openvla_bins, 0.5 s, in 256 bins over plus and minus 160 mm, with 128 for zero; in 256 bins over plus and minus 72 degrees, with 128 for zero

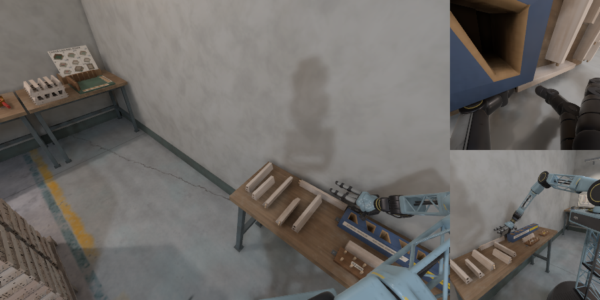R 684 299 1153, -30 21 93, -64 -77 -3, 41, tips 0 -33 176, 30 122 159, 0 31 178, -30 122 159. Base. Camera 1021, 0 -77 -64

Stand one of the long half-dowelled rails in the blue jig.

97 114 145 125 126 129 69 128 128 128 128 128 128 128 128 128 128 128 128 128 128 128
